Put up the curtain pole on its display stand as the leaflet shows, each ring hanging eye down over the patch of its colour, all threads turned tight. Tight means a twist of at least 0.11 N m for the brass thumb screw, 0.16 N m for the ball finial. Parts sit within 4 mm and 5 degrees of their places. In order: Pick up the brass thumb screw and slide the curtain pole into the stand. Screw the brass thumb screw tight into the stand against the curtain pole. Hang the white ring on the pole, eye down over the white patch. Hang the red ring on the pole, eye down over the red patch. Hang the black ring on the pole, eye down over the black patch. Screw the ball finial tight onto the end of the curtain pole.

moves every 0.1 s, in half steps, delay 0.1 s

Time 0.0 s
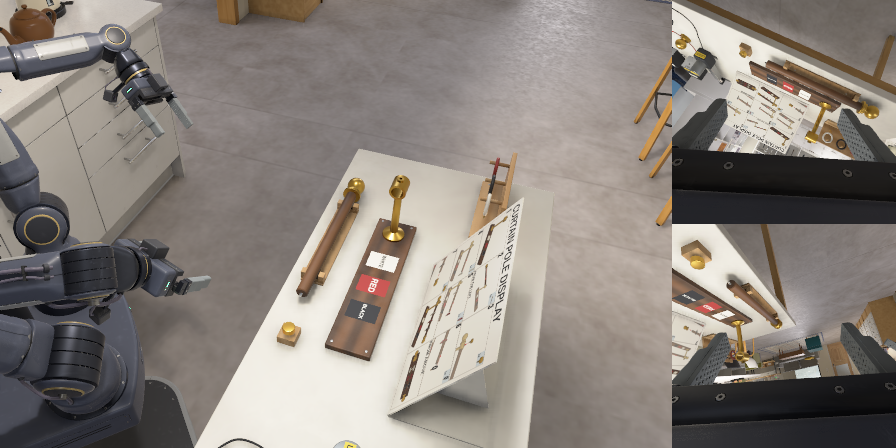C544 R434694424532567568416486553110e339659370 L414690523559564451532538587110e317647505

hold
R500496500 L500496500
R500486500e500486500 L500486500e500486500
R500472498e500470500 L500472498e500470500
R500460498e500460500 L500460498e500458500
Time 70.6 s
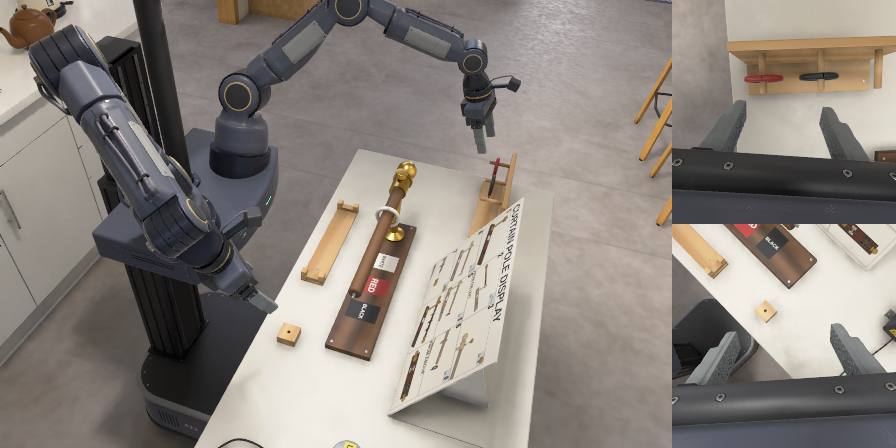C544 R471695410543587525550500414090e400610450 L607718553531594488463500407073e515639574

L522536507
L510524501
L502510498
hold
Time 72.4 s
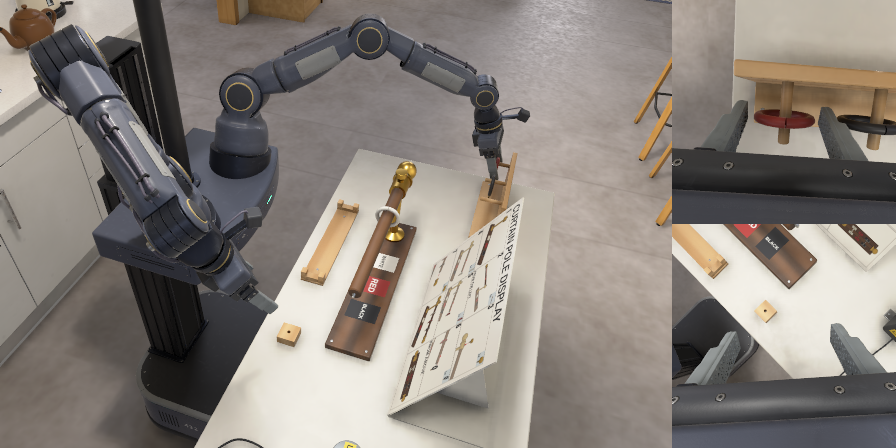C544 R471695410543587525550500414090e400610450 L615738552532594488467500406070e524654572

hold
hold
L498498500500500500483
hold
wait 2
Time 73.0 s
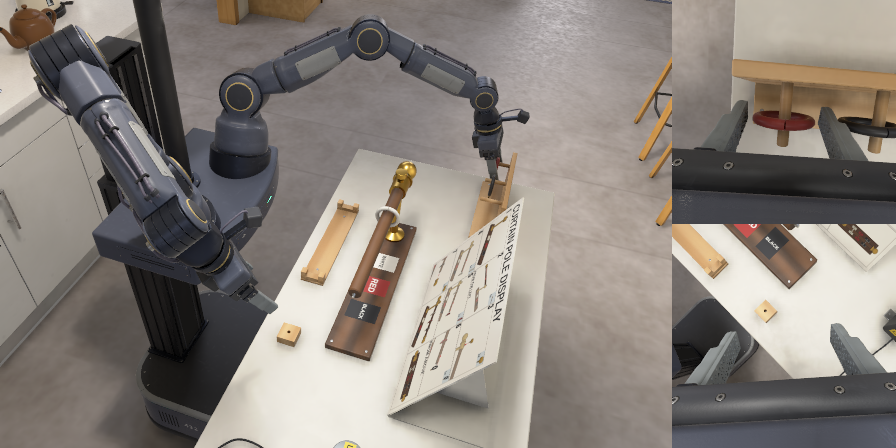C544 R471695410543587525550500414090e400610450 L615738552532594488467500406069e524654571

hold
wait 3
L498496502
L496492502
L488486505
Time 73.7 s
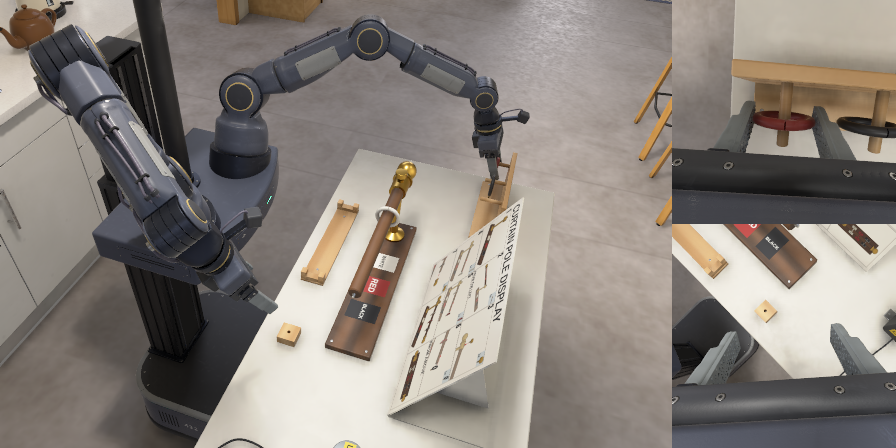C544 R471695410543587525550500414090e400610450 L615738552532594488467500406055e523653572

L478484507
L466482508500502500500
L452480506500504500500
L440472493500510500500
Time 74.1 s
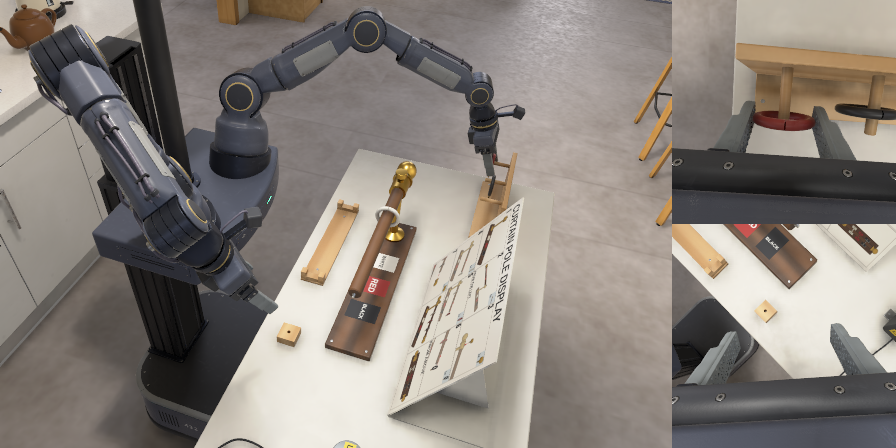C544 R471695410543587525550500414090e400610450 L608734554532594488465500406055e519645574

L431460474500516500500
L426448450500524500500
L423438432500528500500
L424434424500530502500
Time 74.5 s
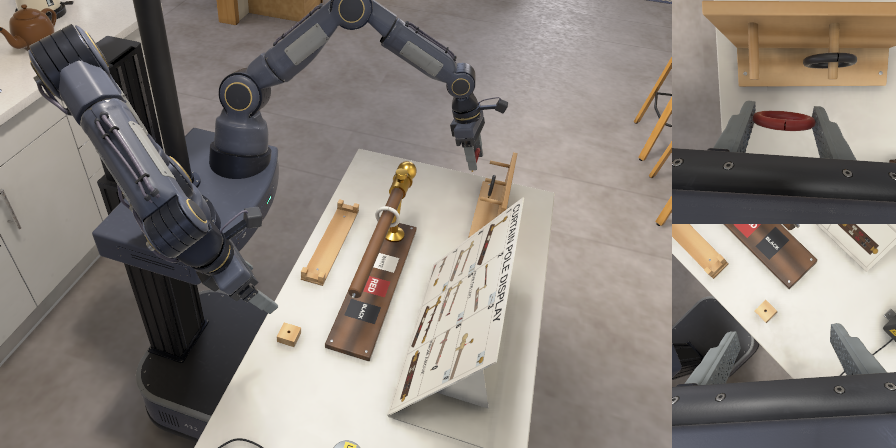C544 R471695410543587525550500414090e400610450 L595726547531594484453500412055e509632576

L420430422500534502500
L422432424500534500500
L422432422500534500500
L420436420500534502500
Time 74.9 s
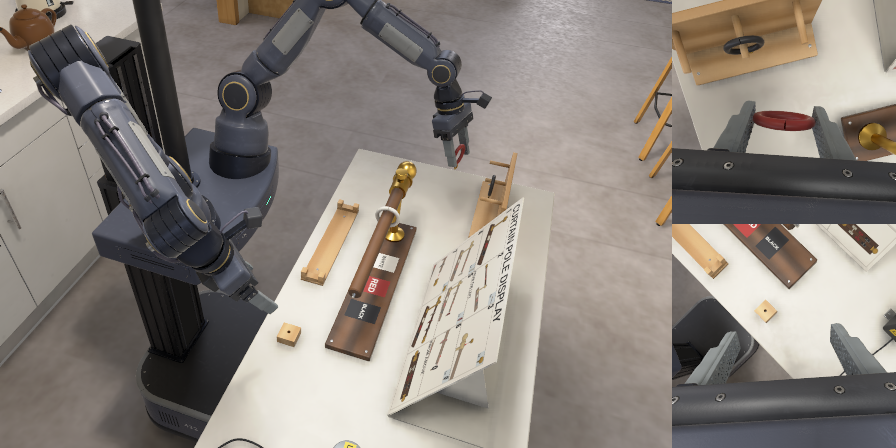C544 R471695410543587525550500414090e400610450 L578712530526594477434501425055e498623576

L418440414500536502500
L420448412500538500500
L419456404500542500500
L419466396500542502500
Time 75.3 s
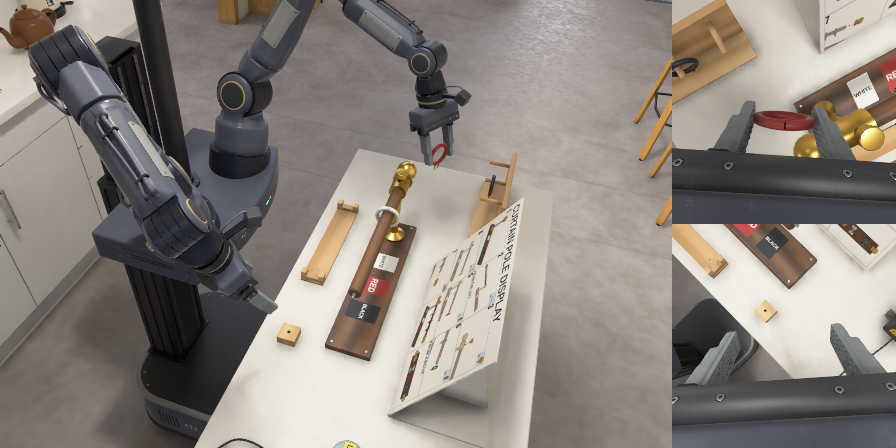C544 R471695410543587525550500414090e400610450 L559699509518594471414501450055e491618574

L423476390500540502500
L430488384500538500500
L436496385498534500500
L436504379498534500500
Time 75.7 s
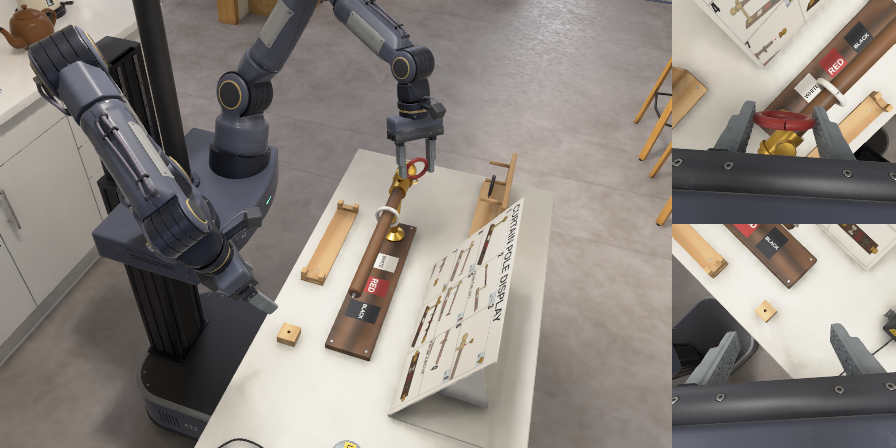C544 R471695410543587525550500414090e400610450 L543696484508594467403500476055e494619565

L442506381500532500500
L442506379500530500500
L442506381498530500500
L440506379498530500500
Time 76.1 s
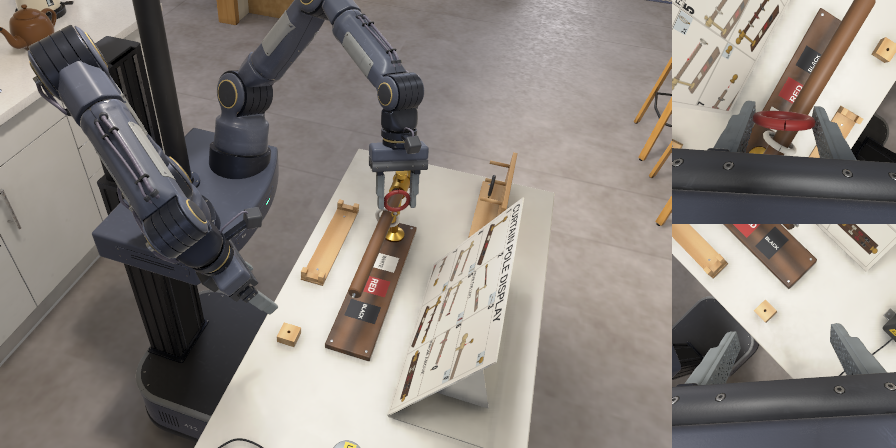C544 R471695410543587525550500414090e400610450 L531697458500594466400500499055e498625547

L442508381500530500500
L440508377500532500500
L442508381498532500500
L449516395498528500500
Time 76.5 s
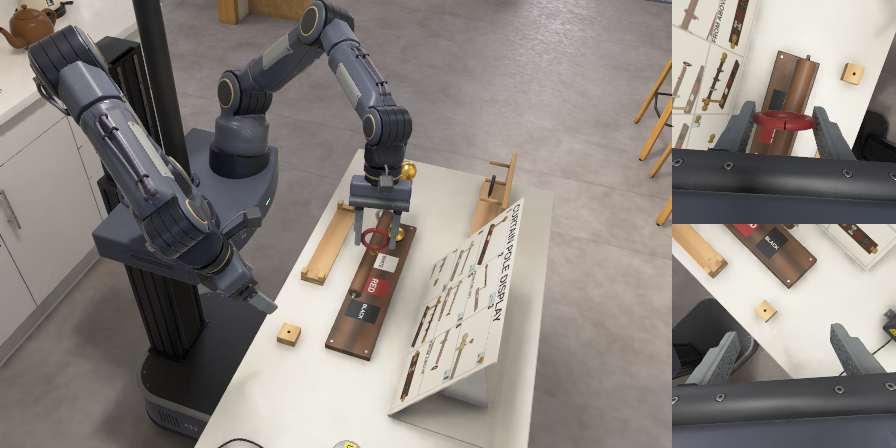C544 R471695410543587525550500414090e400610450 L520699435493594467402500519055e497637525

L456528416498522500500
L469546442498516500500
L481560471498510498500
L492566494
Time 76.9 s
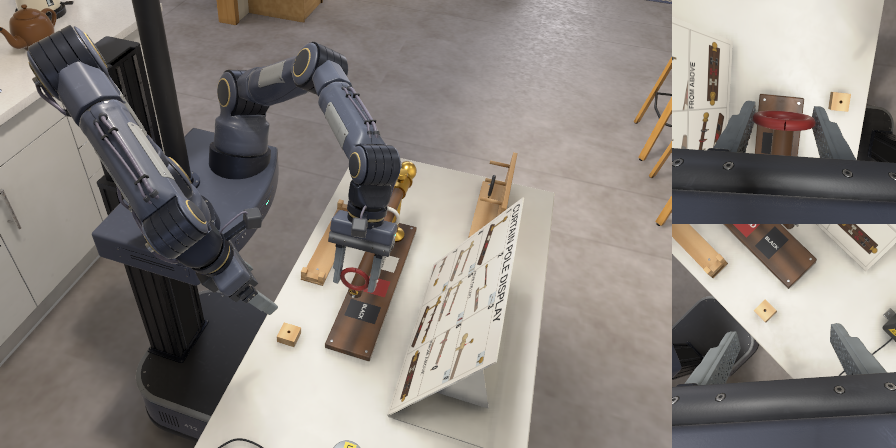C544 R471695410543587525550500414090e400610450 L511709419488594469406500534055e495648512

L496562504
L498546508
L500528506
L500512506
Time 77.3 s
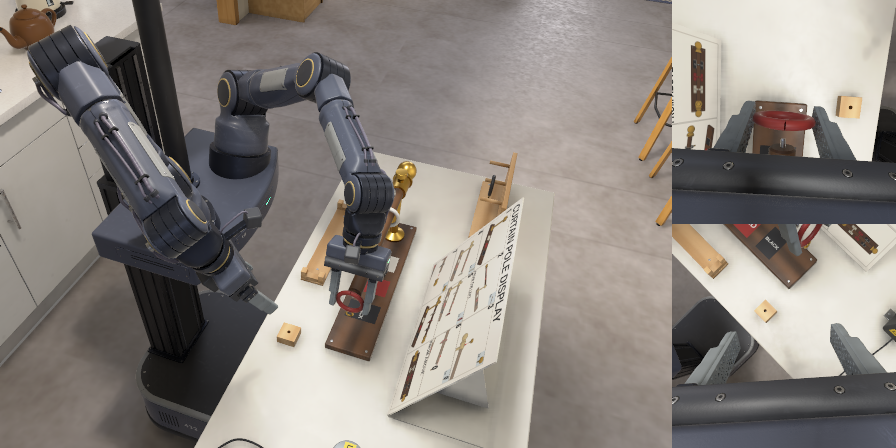C544 R471695410543586525550500414090e400610450 L511719419489594468406500535055e497650512

hold
hold
hold
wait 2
L500498506
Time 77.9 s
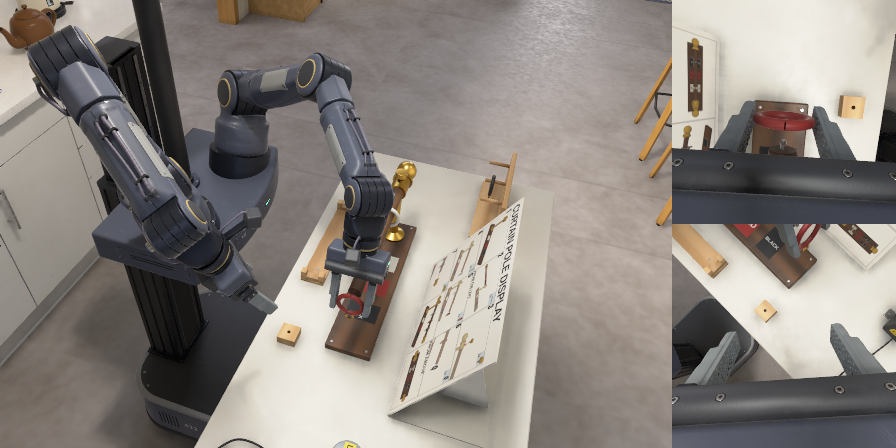C544 R471695410543586525550500414090e400610450 L511720419489594468406500534055e497650513

L501498510
L503498520
L507498528498500498500
L512498539
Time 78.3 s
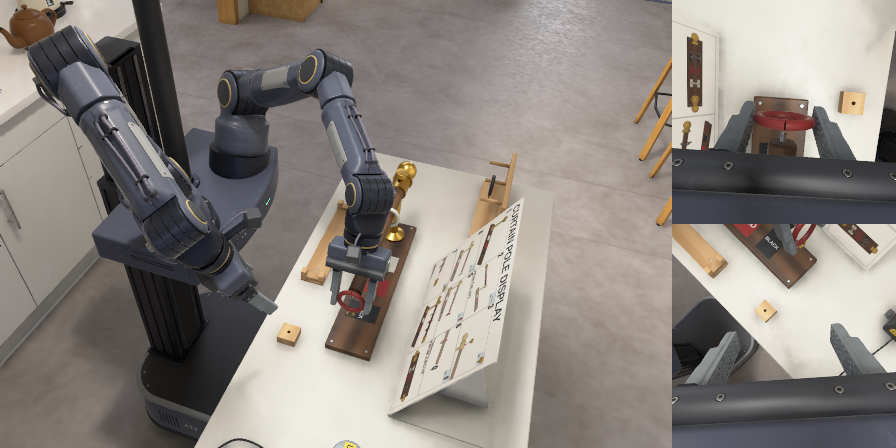C544 R471695410543586525550500414090e400610450 L512720423489594468406501534055e498647516

L516496549
L519496559
L522496571
L528496584
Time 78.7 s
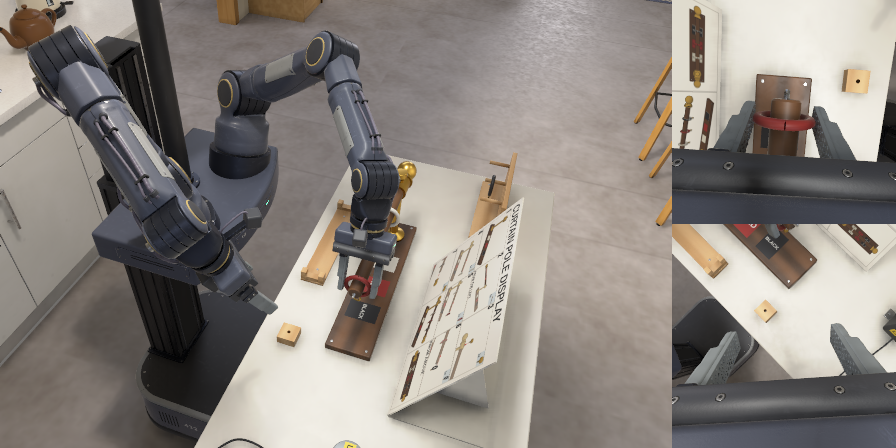C544 R471695410543586525550500414090e400610450 L517720436490594467406502534055e502641526

L529496592
L531498592
L530498590
L526496579
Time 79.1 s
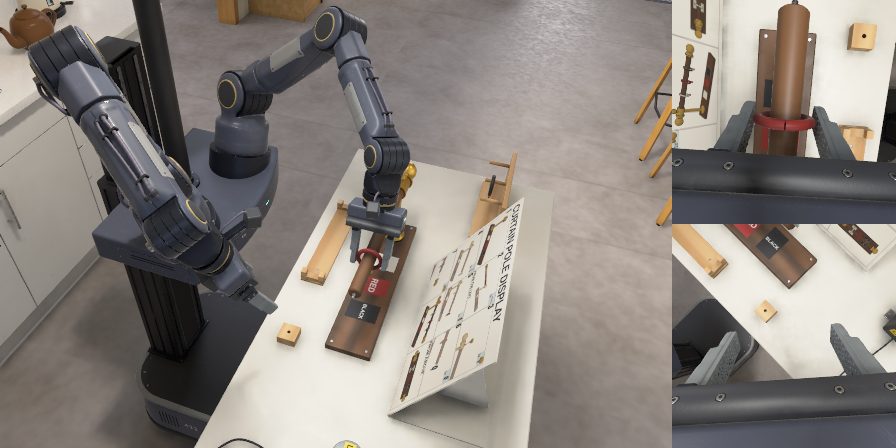C544 R471695410543586525550500414090e400610450 L524719455490594467406502534055e506635541

L521496565
L514498545
L507500526
hold
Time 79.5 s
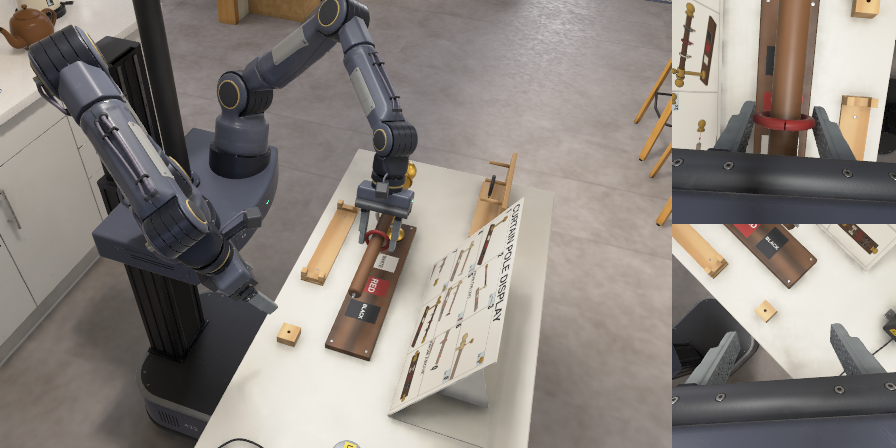C544 R471695410543586525550500414090e400610450 L527719463490594467406502534055e507633549

hold
hold
L498500506502502500500
L498502508
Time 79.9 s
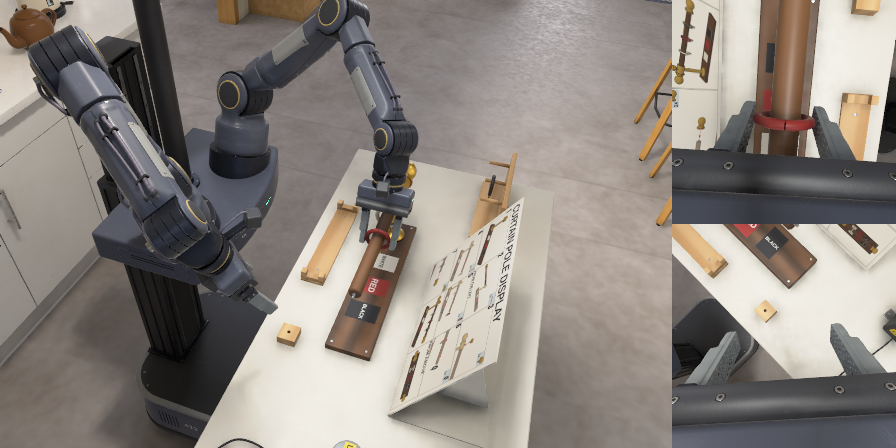C544 R471695410543586525550500414090e400610450 L527719463489594468406501535055e507633549

L500504506
L500504504500500500515
hold
hold
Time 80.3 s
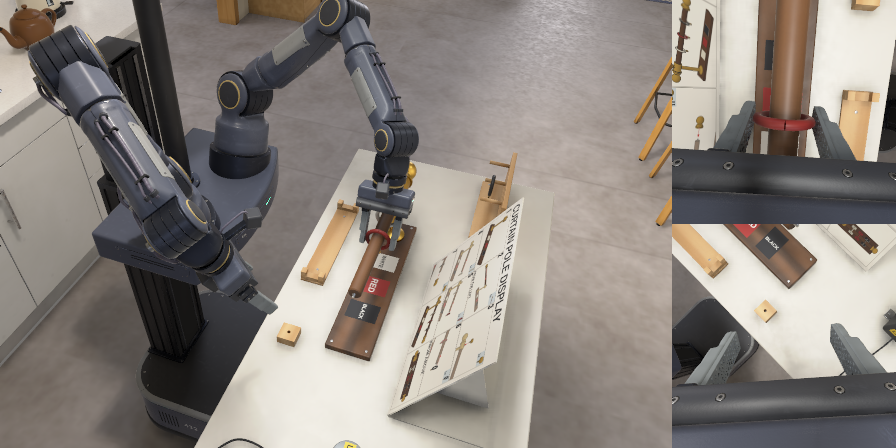C544 R471695410543586525550500414090e400610450 L527720464489594468406501535055e507633549

hold
hold
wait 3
L498490504
L500478506
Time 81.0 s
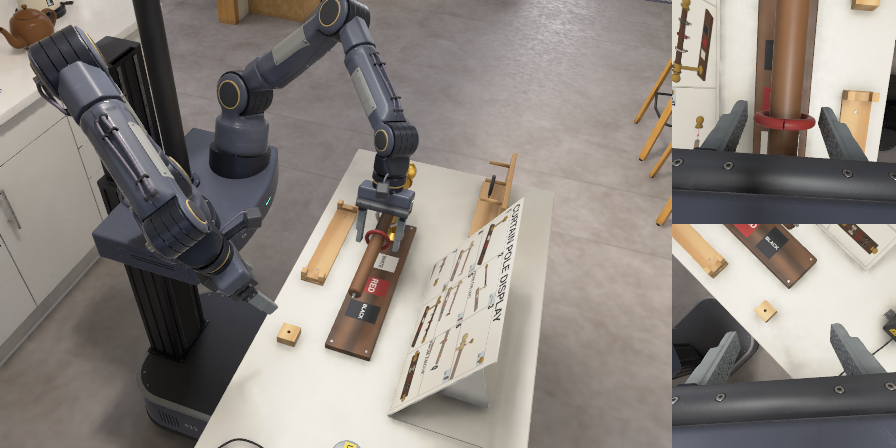C544 R471695410543586525550500414090e400610450 L527720464489594468406501535070e507633549

L501458510500498500500
L507444516500496500500
L518436535500488500500
L531442556500478500500
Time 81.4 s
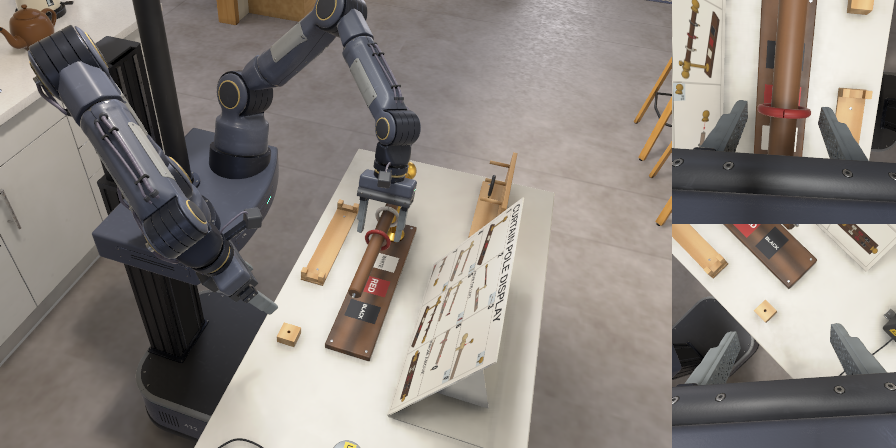C544 R471695410543586525550500414090e400610450 L528711466490594468406501533070e504629554

L548450581498464500500
L559460599500456500500
L565466607500452500500
L569472608500450502503
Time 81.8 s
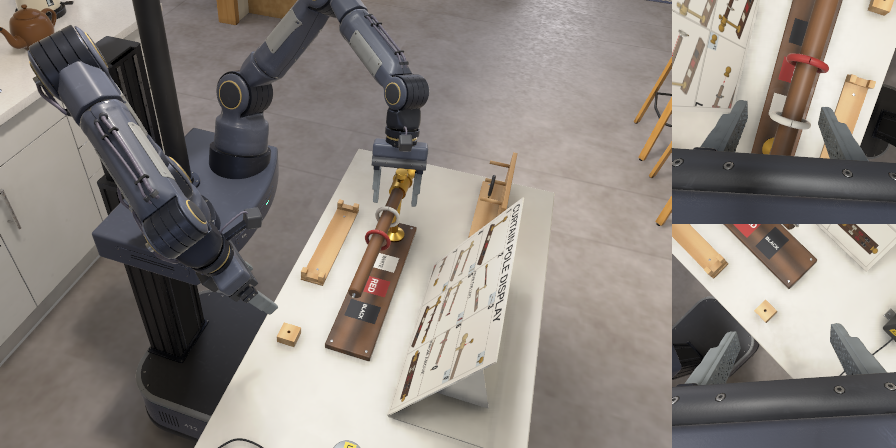C544 R471695410543586525550500414090e400610450 L539701484499594466400501506070e497622567

L577482606500446500500
L583496598500444500500
L590514587500444500500
L600526583500440500500
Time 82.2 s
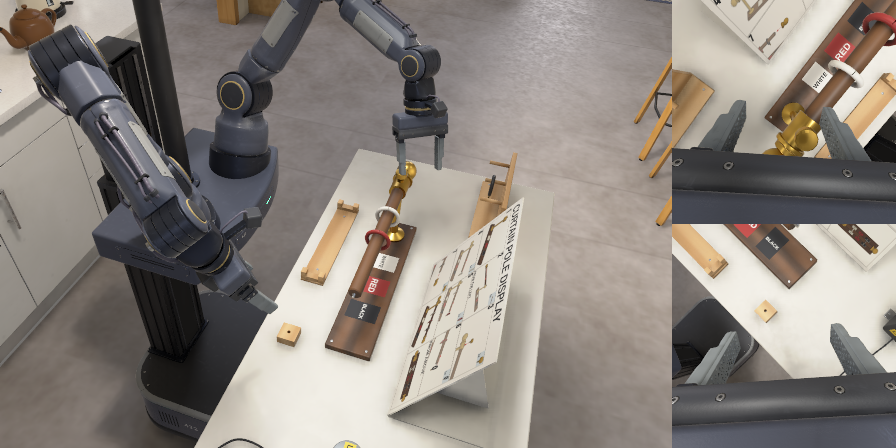C544 R471695410543586525550500414090e400610450 L556699505512594468406501467073e495620574

L604534579500440500500
L604538579500440500500
L604540577500438500500
L602540575500438498500
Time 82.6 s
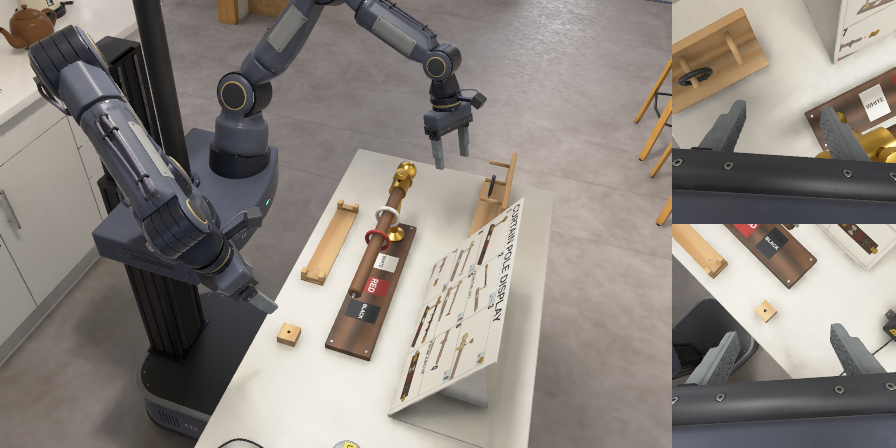C544 R471695410543587525550500414090e400610450 L582707523525594477434499425073e502626572

L595542567500446498500
L583548556500456498500
L564552537500468500500
L543548518500480500500
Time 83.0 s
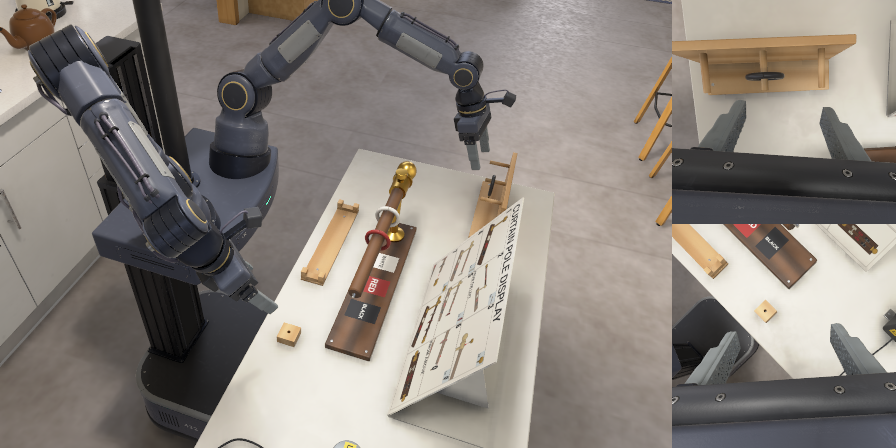C544 R471695410543587525550500414090e400610450 L599716534531594486461500408073e512636567

L522536505
L510524501
L502512498500500498500
hold
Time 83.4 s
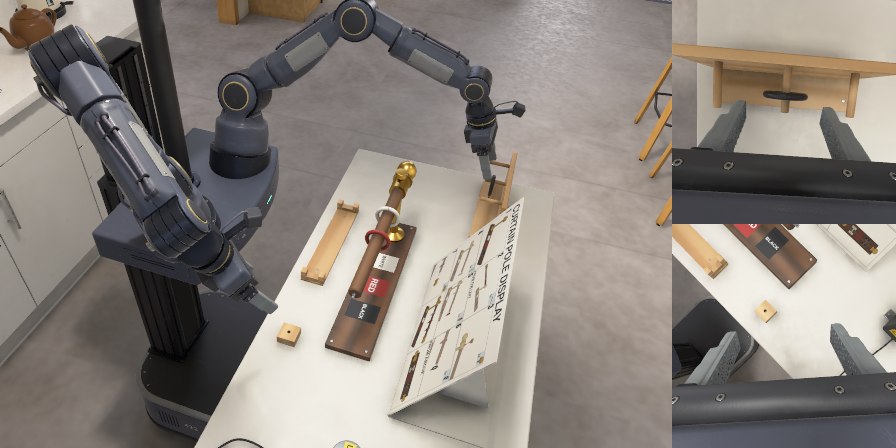C544 R471695410543587525550500414090e400610450 L604724535532594488466500406073e516640565

L498498500
hold
L498500500500500500497
L500508500
